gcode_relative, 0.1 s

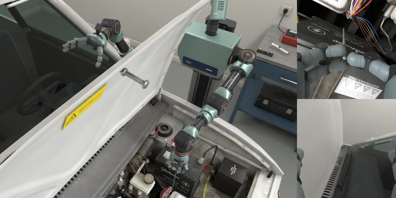R 797 -277 1474, 98 16 -7, 18 -95 26, 126, tips 0 -75 146, 12 74 147, -12 74 147. L 702 170 908, 7 0 -100, 38 -92 3, 0, tips 0 9 129, 12 -9 131, -12 -6 130. Camera 1393 377 2059, -63 -36 -69, -53 84 5

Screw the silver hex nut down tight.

T2 G91 G1 X-0.5 Y-0.2 Z0.1 A1.0 B0.0 C-11.7 S0.0
